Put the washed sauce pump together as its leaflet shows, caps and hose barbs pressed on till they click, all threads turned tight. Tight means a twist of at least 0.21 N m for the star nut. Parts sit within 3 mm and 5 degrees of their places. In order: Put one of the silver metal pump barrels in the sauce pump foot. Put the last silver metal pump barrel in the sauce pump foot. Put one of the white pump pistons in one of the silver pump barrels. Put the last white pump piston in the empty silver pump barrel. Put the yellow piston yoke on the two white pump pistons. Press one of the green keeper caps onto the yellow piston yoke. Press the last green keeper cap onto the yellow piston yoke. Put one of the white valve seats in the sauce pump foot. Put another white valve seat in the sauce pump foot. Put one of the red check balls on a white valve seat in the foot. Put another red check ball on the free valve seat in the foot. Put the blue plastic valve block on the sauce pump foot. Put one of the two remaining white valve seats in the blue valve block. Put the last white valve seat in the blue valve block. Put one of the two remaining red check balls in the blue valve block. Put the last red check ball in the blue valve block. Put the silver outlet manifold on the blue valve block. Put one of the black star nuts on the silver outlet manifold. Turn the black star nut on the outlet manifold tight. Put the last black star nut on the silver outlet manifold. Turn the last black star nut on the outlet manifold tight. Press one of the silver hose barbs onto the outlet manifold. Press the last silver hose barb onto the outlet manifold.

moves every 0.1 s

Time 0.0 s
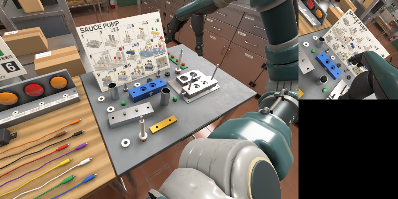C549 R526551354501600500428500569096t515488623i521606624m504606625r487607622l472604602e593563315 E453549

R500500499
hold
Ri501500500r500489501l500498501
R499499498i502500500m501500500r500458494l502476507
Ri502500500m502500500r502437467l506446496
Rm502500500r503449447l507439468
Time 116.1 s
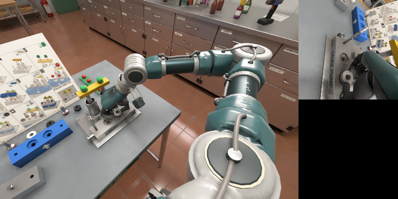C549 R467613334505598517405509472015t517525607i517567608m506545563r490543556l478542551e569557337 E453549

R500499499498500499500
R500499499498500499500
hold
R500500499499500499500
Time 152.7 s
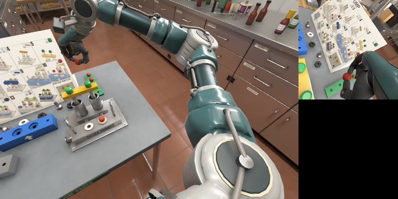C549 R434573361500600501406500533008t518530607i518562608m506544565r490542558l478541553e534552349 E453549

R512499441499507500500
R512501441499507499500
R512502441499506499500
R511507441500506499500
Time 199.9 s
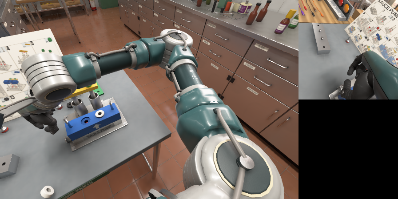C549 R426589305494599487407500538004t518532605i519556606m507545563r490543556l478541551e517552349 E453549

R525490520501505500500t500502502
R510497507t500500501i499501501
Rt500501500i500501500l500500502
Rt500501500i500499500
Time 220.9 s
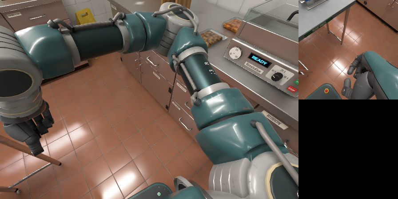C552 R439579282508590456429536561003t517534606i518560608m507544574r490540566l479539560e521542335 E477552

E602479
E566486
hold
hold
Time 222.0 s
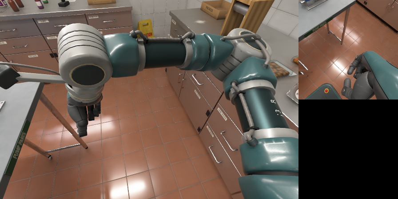C549 R456580296495590456450536579003t517534606i518560608m507544574r490540566l479539560e550543323 E494549

B501495513
B502493520
B502491526
B503489532
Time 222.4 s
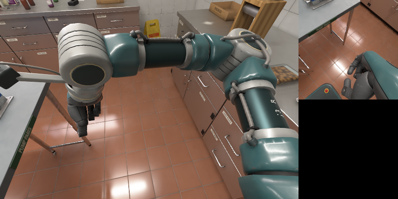C549 R456580296495590456450536579003t517534606i518560608m507544574r490540566l479539560e550543322 E494549

B504487538
B504485544
B505484549
B505482554
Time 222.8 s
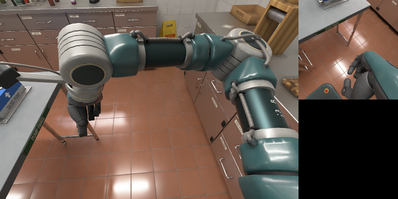C549 R456580296495590456450536579003t517534606i518560608m507544574r490540566l479539560e551543322 E494549

B506480559
B507478564
B507477568
B508476573
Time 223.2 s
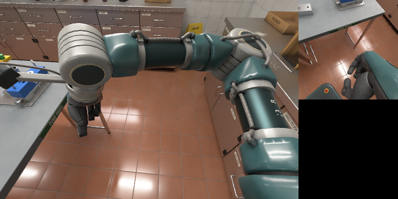C549 R456580296495590456450536579003t517534606i518560608m507544574r490540566l479539560e551543321 E494549

B508475577
B509473580
B509472582
B509471585
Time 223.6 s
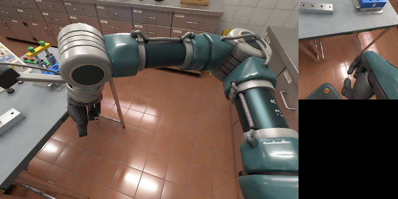C549 R456580296495590456450536579003t517534606i518560608m507544574r490540566l479539560e551543321 E494549

B510471588
B510470590
B510470591
B510470591
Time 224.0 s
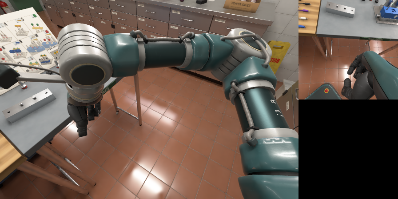C549 R456580296495590456450536579003t517534606i518560608m507544574r490540566l479539560e551543321 E494549

B510469592
B511469592
B510469593
B510470591
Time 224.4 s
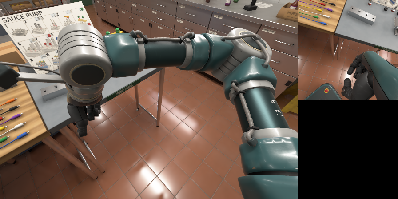C549 R456580296495590456450536579003t517534606i518560608m507544574r490540566l479539560e551543321 E494549

B510470590
B510470588
B510471587
B509472584
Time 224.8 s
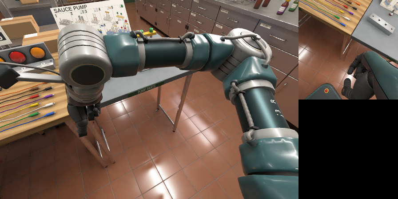C549 R456580296495590456450536579003t517534606i518560608m507544574r490540566l479539560e549543323 E494549

B509473581
B508474578
B508475575
B507476570
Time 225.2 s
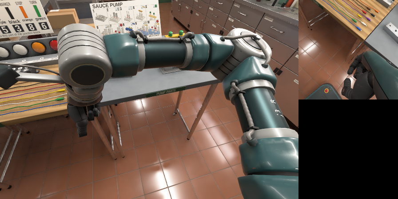C549 R456580296495590456450536579003t517534606i518560608m507544574r490540566l479539560e549543323 E494549

B507478566
B506480561
B506481557
B505482551
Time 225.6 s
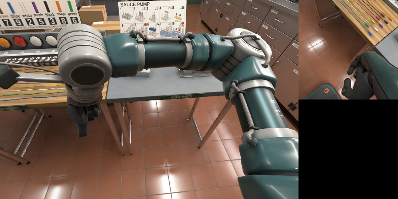C549 R456580296495590456450536579003t517534606i518560608m507544574r490540566l479539560e549543323 E494549

B505484546
B504487540
B503489535
B502490529
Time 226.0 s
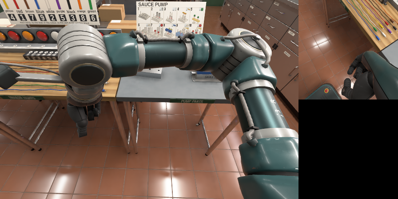C549 R456580296495590456450536579003t517534606i518560608m507544574r490540566l479539560e550543322 E494549

B502492523
B502494516
B501497510
hold
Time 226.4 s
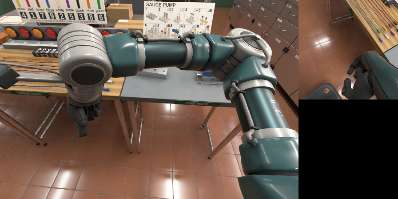C549 R456580296495590456450536579003t517534606i518560608m507544574r490540566l479539560e550543323 E494549

hold
hold
hold
hold
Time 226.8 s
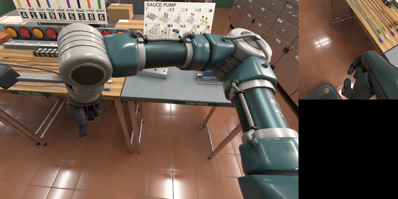C549 R456580296495590456450536579003t517534606i518560608m507544574r490540566l479539560e550543323 E494549

Rt500499502i499501503
Rt500491510i497512512
Rt501476517i496529517
Rt499464515i497538512
Rt498465506i500531503
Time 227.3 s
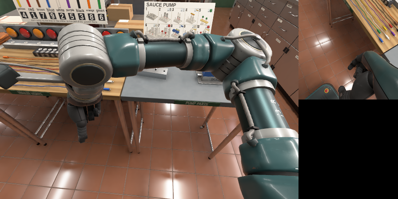C549 R456580296495590456450536579040t518511623i514589625m507544574r490540566l479539560e550543323 E494549

Rt499480501
Rt498490499i501506499
Rt499496499
Rt499497499i500501500
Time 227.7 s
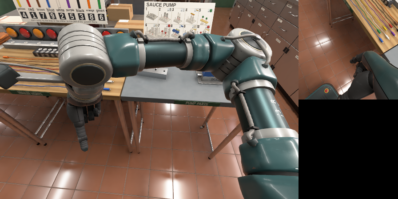C549 R456580296495590456450536579071t515489623i515605624m507544574r490540566l479539560e550543323 E494549

hold
Rt500503501
R504502501501501499500t500509502i500495502
R512504504503503498500t500512501i500489501
R525508509505505496500t500511500i500489501
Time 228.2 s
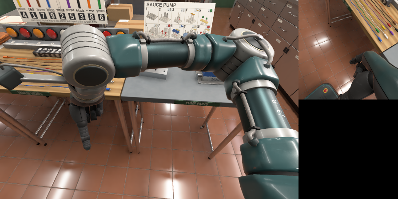C549 R458581297495590457451535580060t515496625i515600625m507544574r490540566l479539560e552543323 E494549

R536512513507507494500t500510499i500488500
R544515516508508492500t500511500i500488500
R548516518509509491500t500513500i500487500
R549517519509509491500t500513500i500488500
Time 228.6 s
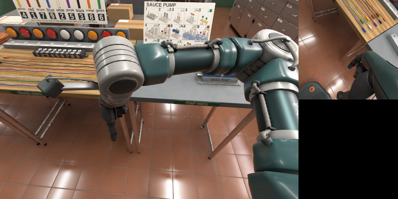C549 R475587304499595467464530588039t515510624i515583625m507544574r490540566l479539560e565542320 E494549

R550517519509510491500t500511500i500488500
R550517519509510491500t500509500i500488500e539499483
R550517519510510491500t500508500i500495500
R550517519510509491500t500502500i500495500
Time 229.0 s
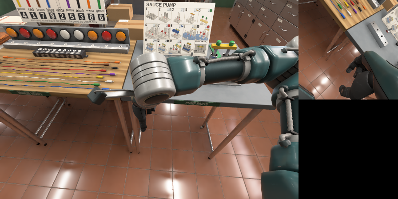C549 R493593311506597477477523595021t515521624i515571625m507544574r490540566l479539560e580543313 E494549

R550517519509510491500t500503500
R549518518509510491500t500501500
R549521518509509491500t500507499i501493499m500500498r500500498l500500498
R548525517508508492500t500501500i500498500m499500500r500500499l500500499
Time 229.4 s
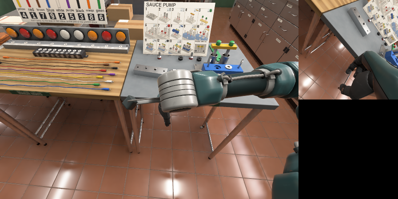C549 R516601321516598490494511599014t515526624i515566625m507544574r490540566l479539560e594547304 E494549

R547528516507507493500t500501500i500501500e533513471
R545531514506506494500m500500501r500500501l500500501
R543534512506505495500
R540538510504504496500
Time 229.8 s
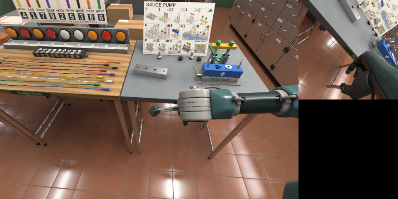C549 R535613327523597496503503600014t515527624i516567625m506544574r490540566l478539559e605553293 E494549

R537540509503503497500
R532537507502502498500
R525533504502501499500
R518525502e508503486
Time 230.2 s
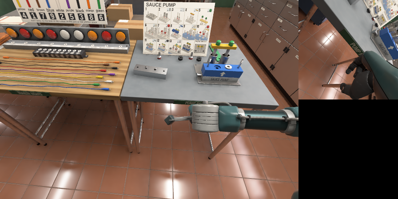C549 R549628330525597498506501600014t515527624i516567625m506544574r490540566l478539560e612559283 E494549

R511518501e504501492
R506509501
R502504499
hold
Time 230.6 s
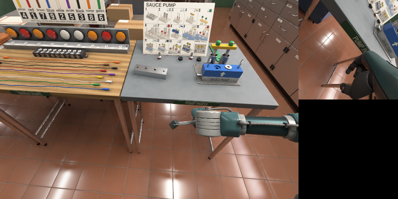C549 R552634331526597498506500600014t515527624i516567625m506544574r490540566l478539560e613560281 E494549

hold
hold
hold
R499499500
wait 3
R499500499
R499503499e500504499
